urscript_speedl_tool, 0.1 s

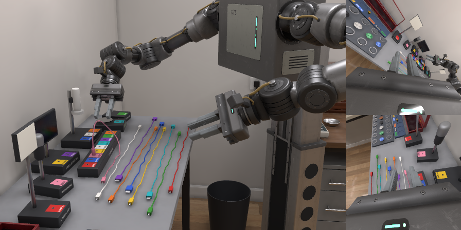R -251 408 1278, -11 64 -76, -99 1 14, 32. L 45 316 857, -88 42 23, -9 -62 78, 20. Base. Camera 625, 0 31 95, 100 2 0

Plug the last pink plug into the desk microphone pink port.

speedl(in_tool([-0.134, -0.005, 0.229, 0.21, 0.14, -0.15]), a=5) # right
rq_move(180) # right
speedl(in_tool([0.092, 0.081, 0.104, 0.00, -0.61, 1.42]), a=5) # left
rq_move(210) # left
set_base([0.000, 0.000, 0.00])
